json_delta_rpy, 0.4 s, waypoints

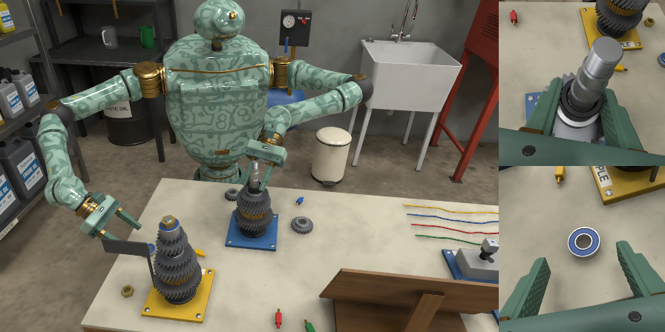R 567 -310 836, 28 71 -65, 93 -37 0, 69. L 556 44 962, 61 -46 -64, -61 -79 -1, 39. Base. Camera 1275 -118 1534, -81 16 -57, 19 98 1

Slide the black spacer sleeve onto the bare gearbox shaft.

{"right": {"position": {"x": 0.0, "y": 0.0, "z": 0.1}}, "left": {"position": {"x": 0.5, "y": -0.1, "z": -4.6}, "rotation": {"roll": 0.0, "pitch": -0.1, "yaw": 0.0}, "grip": 0.00}, "base": {"forward": 0.1, "left": 0.0, "turn_left": 0.0}}
